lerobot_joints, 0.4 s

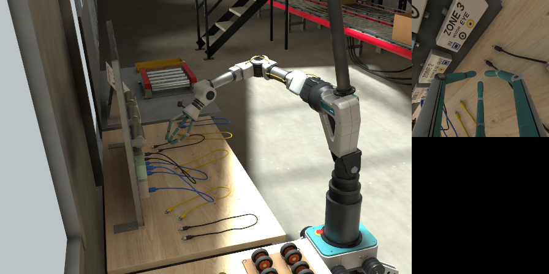R joints 124 74 -122 93 -85 31 1, 745 -372 65, 73 21 -65, -62 -18 -76, 24, tips 0 -19 199, 16 10 200, -16 9 200. Torso joints 211. Base. Camera 963 1562 986, -18 -88 -43, -97 23 -7
{"j1.pos": 124.4, "j2.pos": 73.8, "j3.pos": -122.4, "j4.pos": 93.0, "j5.pos": -85.2, "j6.pos": 30.6, "j7.pos": 1.1, "grip.pos": 14, "thumb_x.pos": 0.0, "thumb_y.pos": -18.6, "thumb_z.pos": 199.3, "index_x.pos": 16.0, "index_y.pos": 9.7, "index_z.pos": 200.0, "middle_x.pos": -15.6, "middle_y.pos": 9.1, "middle_z.pos": 199.7, "t1.pos": 211.1, "forward.pos": 0.0, "left.pos": 0.0, "turn_left.pos": 0.0}

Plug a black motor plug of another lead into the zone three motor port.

{"j1.pos": 119.8, "j2.pos": 74.1, "j3.pos": -120.2, "j4.pos": 86.6, "j5.pos": -73.9, "j6.pos": 31.0, "j7.pos": -14.0, "grip.pos": 14, "thumb_x.pos": 0.0, "thumb_y.pos": -19.0, "thumb_z.pos": 199.5, "index_x.pos": 16.5, "index_y.pos": 9.8, "index_z.pos": 200.0, "middle_x.pos": -15.3, "middle_y.pos": 9.1, "middle_z.pos": 199.7, "t1.pos": 211.1, "forward.pos": 0.1, "left.pos": -0.1, "turn_left.pos": 0.0}
